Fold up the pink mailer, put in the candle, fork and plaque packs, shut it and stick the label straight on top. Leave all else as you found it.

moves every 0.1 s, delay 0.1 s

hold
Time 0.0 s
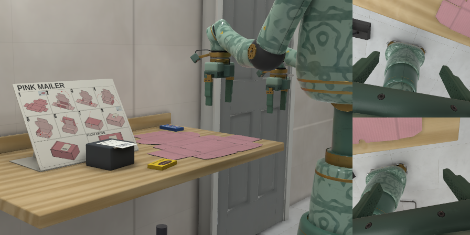C509 R598565684500600500559500581110e638518624 L536551613501600500560500580110e558509545

Le495499498
Le488498496
Le484497495
R500499499
hold
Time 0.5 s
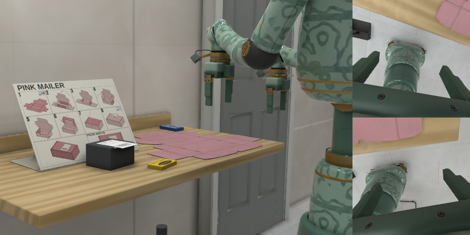C509 R598565684500600500559500580110e638518624 L536551613500600499560500580110e554508544

hold
hold
B502498499
B505494497
B510488495
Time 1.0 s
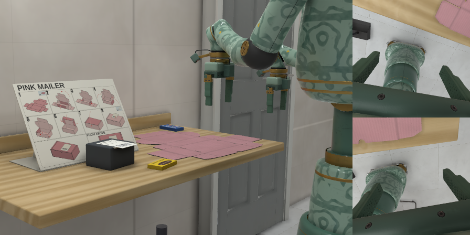C509 R598565685500600500560500580110e638518624 L536551613500600500560500580110e553508544

B514482493
B519477490
B522474488
B525470487
B527467485
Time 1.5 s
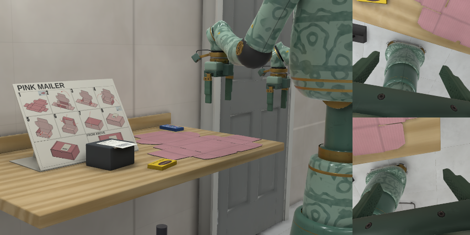C509 R602565701500600500562500578110e640518637 L537551631501600500563500578110e553508560

B529465484
B529464484
B529464485
B529465485
B527468486
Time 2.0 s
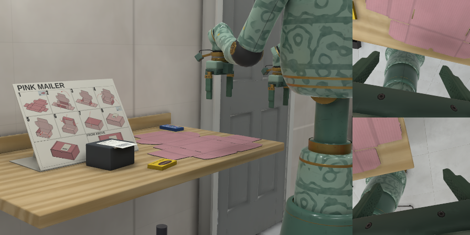C509 R610565726500600500567500575110e644518660 L541551660500600499567500574110e552508588

L500499499 B524471487
B520475489
B517480491
B512485494
B507491496
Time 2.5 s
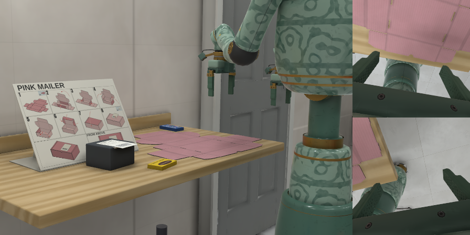C509 R616565744500600500570500572110e647518677 L545551681500600499570500571110e553508609

hold
hold
hold
hold
hold
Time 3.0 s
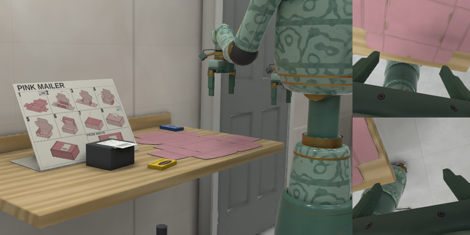C509 R617565745500600500570500571110e648518680 L545551683500600500570500571110e553508613

hold
L500498501501501500500
L501496506502503500500e492496502
L501494513504505500500e483492504
L501492517505507500500e476488505
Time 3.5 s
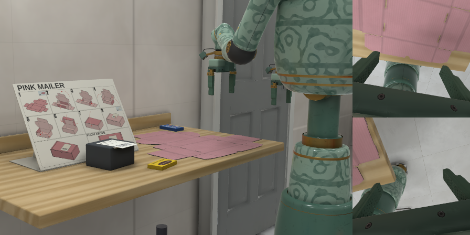C509 R617565745500600500570500571110e648518680 L546550685500600502572499569110e552508613

L500491519506509500500e470483506
L497493517506510500500e464477506
L492495513505510500500e460472505
L484497509504509500500e457467504
L474499503502506500500e456462501
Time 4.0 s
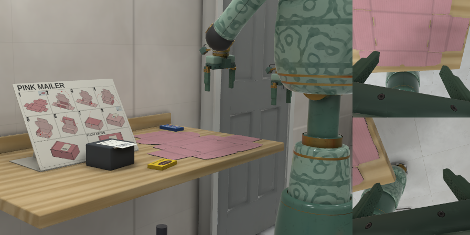C509 R617565745500600500570500571110e648518680 L543546694500599511583494555110e535497616

L462500498502502500500e457457498
L451499493502498500500e459455494
L443495490502494500500e464455491
L437492488503492500500e469456488
L435488487504490501500e473457485
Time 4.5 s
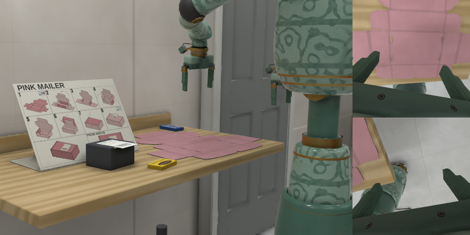C509 R617565745500600500570500571110e648518680 L519546691498599515582493557110e514475614

L440486486505489502500e478463486
L446484487505490502500e483470486
L456485489504492502500e489477488
L470490492503494501500e494484492
L484494496502497501500e497490496
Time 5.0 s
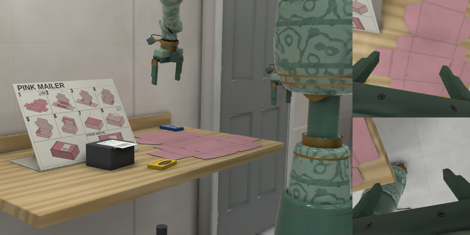C509 R617565745500600500570500571110e648518680 L490538685492597522571490570110e503457607

Le499497499
hold
hold
hold
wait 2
R500499502501499500500
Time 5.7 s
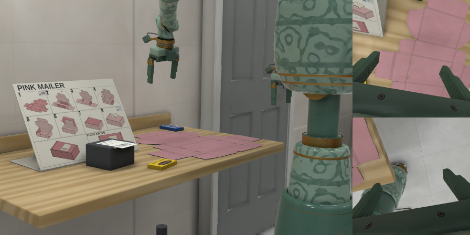C509 R617565745500600500570500571110e648518680 L488538684491597523570490571110e502455606

R498497505503497499500e502501503
R496495510505494498500e502500506
R493494514507492496500e502499508
R491492519510489495500e503497510
R488489523513486495500e504497512
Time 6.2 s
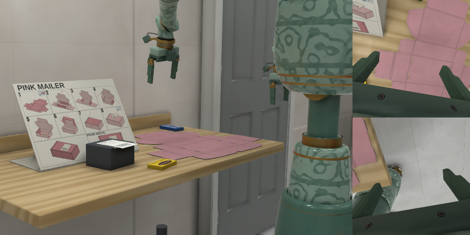C509 R615564749503600507564493576110e649518682 L488538684491597523570490571110e502455606

R485486525514483494500e505496514
R482485527516481493500e505495516
R478483530519479492500e506494517
R474481529520477491500e508493519
R471481527521474491500e509491520
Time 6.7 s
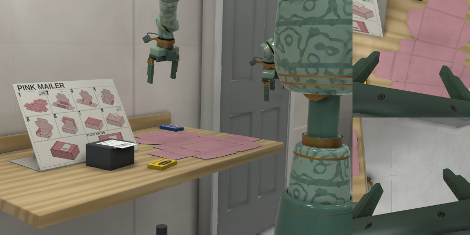C509 R606556764508593537534463586110e651515690 L488538684491597523570490571110e502455606

R469482524521472490500e511490520
R466484519521470490500e512489521
R465488513521468489500e514488521
R466494508520466488500e515486522
R469501501519464487500e516485522
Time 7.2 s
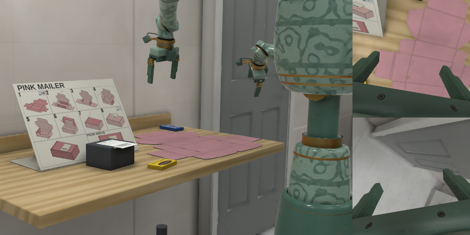C509 R589548775495570571481430568110e656509702 L488538684491597523570490571110e502455606

R468505495519461486500e515483522
R456497490522455484500e508482522
R435481483529448483500e496482521
R417463472536444483500e484482520
R410452457542442484500e476481518
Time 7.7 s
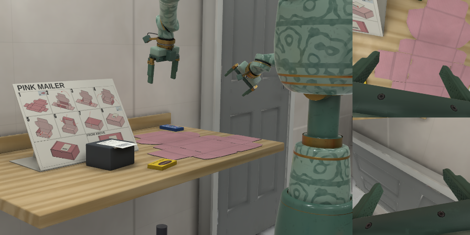C509 R565545772452544576430428498110e659500714 L488538684491597523570490571110e502455606

R413451443546442484500e473479517
R426460434549444484500e472478516
R443471430551445484500e473477515
R459484431552447484500
R477497438551450484500
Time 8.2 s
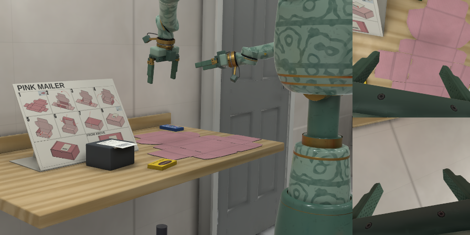C509 R524524742405522523476499403110e645489723 L488538684491597523570490571110e502455606

R491508448551451484500
R504516462549454483500e479474508
R514521477546457483500e481471508
R521521493544459483500
R526519507540463482500
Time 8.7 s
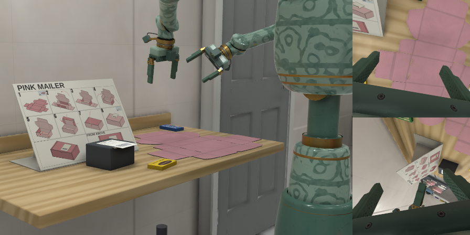C509 R521530719419554476558569456110e633475728 L488538684491597523570490571110e502455606

R528516518537467482500
R528511525533470482500 L500499499
R527506530530474483500e488477502
R525500532526478484500e489477502
R522497530522481486500e491481501
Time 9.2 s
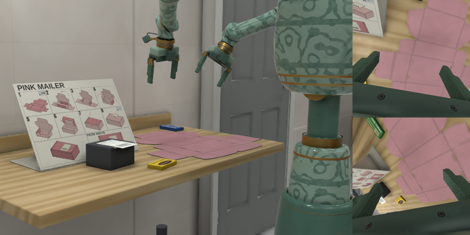C509 R536538729455588487579546541110e627463730 L488538684491597523570490571110e502455606

R518495527518485487500
R514494522514489490500
R509494515510492493500
R505496509506495495500
R502498504
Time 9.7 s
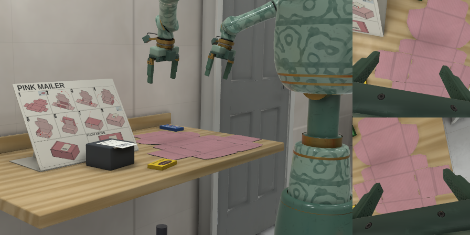C509 R545536743475597507571513570110e625455730 L488538684491597523570490571110e502455606

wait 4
R500499499
hold
R501499499
hold
hold
hold
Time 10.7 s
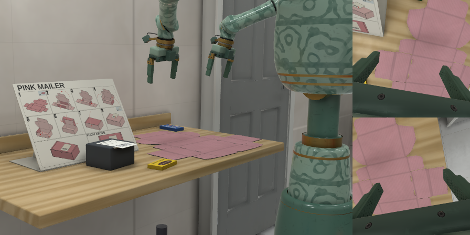C509 R545536744477597508570510571110e624455730 L488538684491597523570490571110e502455606

R500502500e501505501 L501502500e500506499
R500507499e503515501 L501507500e499516497
R500514499e505525501 L500514499e499525496
R500519500e504530501 L499519500e499529496
R501524500e503533501 L500524500500499500500e500533497
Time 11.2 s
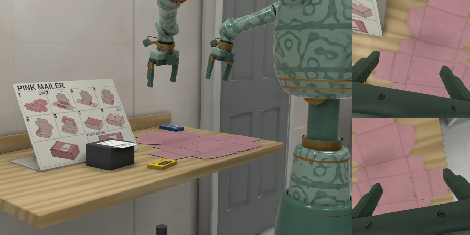C509 R545540743477597508570510571110e625461730 L488542684491597523570490570110e502461605

R500525500e503533500 L501525500e500533498
R500523500e502529501 L500523500500500500500e499530498
R501522500e502528501 L500522499e499528498
R500520500e502526501 L501520500e498526498
R500520500e502525502 L501520500e498525498
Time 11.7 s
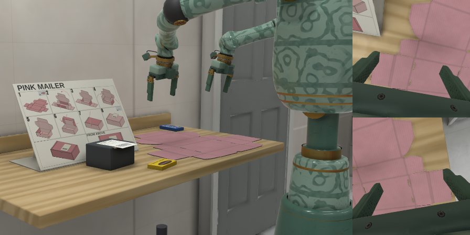C509 R545553744477597508570510571110e627477731 L488555684491597523570490571110e502477603

R501521499e502526502 L500520500e498526498
R500519499e502525502 L500519500e498525498
R500518500e501524502 L500519499e498524498
R501519500e501524502 L500520499e498525498
R500519499e501524502 L500519500e498524498
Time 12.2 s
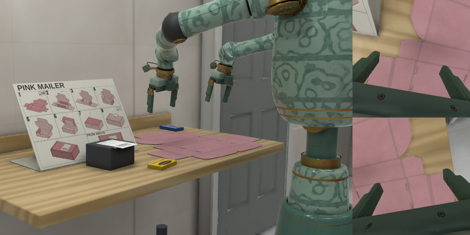C509 R545564744477597508570510571110e627491732 L488566684491597523570490571110e501491602

R500519499e501524503 L501518500e497524499
R500519500e502526503 L501519500e497525498
R500520500e502528502 L500520500e498527498
R501519500e502527502 L500518500e498527498
R501514500e503524504 L500514499e497525497
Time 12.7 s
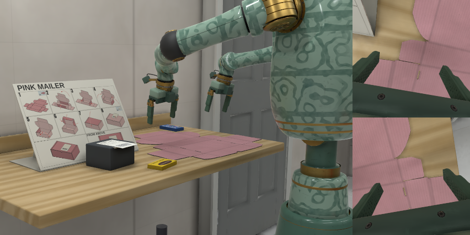C509 R545575744477597508570510571110e628505733 L488577684491597523570490571110e500505602

R500507499e502518503 L500507499e497519497
Re501510501 Le499509498
hold
hold
hold
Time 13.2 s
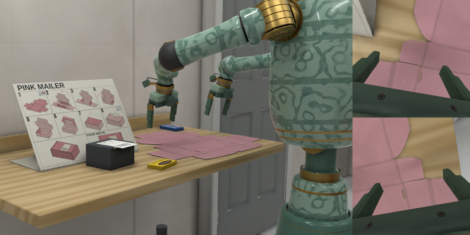C509 R545578744477597508570511571110e629513734 L488579684491597523570490571110e499513600

hold
R501510500499500498460 L500510500498500499460
R502520501498500495460 L500521499496500498460
R502531502497499493460 L499531499493501496460
R502536502496499492474 L498535498492501496473
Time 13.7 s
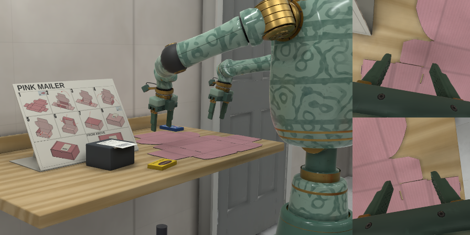C509 R545584744482598506570509571059e627514732 L488586684494598519570491571062e500514603

R502531501496499493500 L499530498493501497500
R502521500497500495500 L500522498495500498500
R502510500499500497500 L500511499497500499500
hold
R500500500
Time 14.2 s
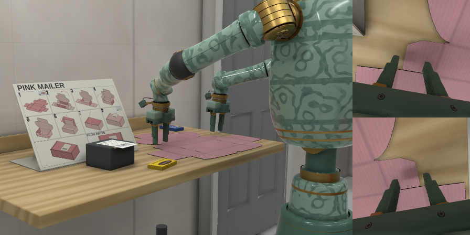C509 R546596745492600501570505571044e618519725 L487598683499600509570495571044e507520612

hold
hold
R505505505503500501460 L495504496501500503460
R509510511506500501460 L489509492501499505460
R510512512506500501461 L488511490501499506470
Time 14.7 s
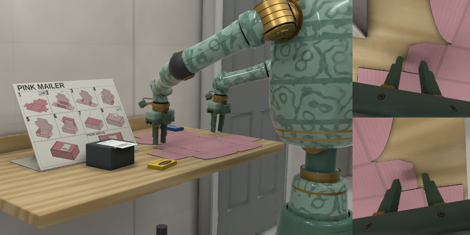C509 R547597746491600504570504571023e618520726 L485599682496599509570496571014e507520612

R508511511505500501500 L489509492501500505500
R505509506 L494509495501500503500
R502508502 L499508498
R498505497 L503505502
R496503495 L505504504
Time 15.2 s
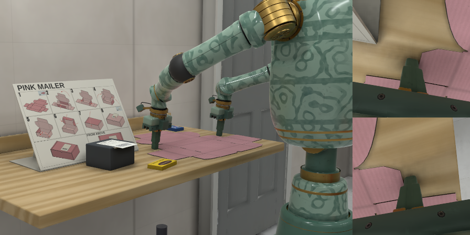C509 R550602750490599510570500572000e620522725 L482603679490599511570500572000e507522609

R495503495500500500500 L506504505
hold
hold
hold
R498502497 L504503503
R498501497 L504502503
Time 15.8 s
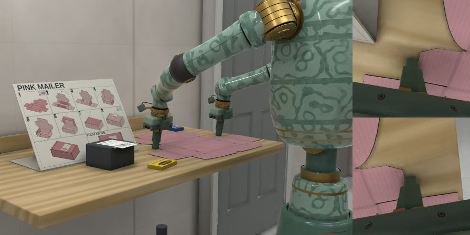C509 R549602749491599511570499571000e619522725 L482603680489599510570501572000e507522610

R498501498
R498500499 L503501502
R498497498 L503498502
R498493498 L503493503
R498488497498500502500 L504488503502500498500
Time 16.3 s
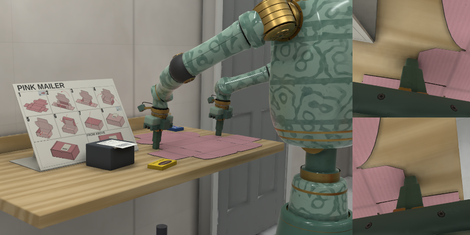C509 R549601749491599510570499571000e620522725 L483603680489599510570500572000e507522610

R497486496497500503500 L505486503503500497500
R497490496 L504490503
hold
R498498498499500501500
L502499502501500499500
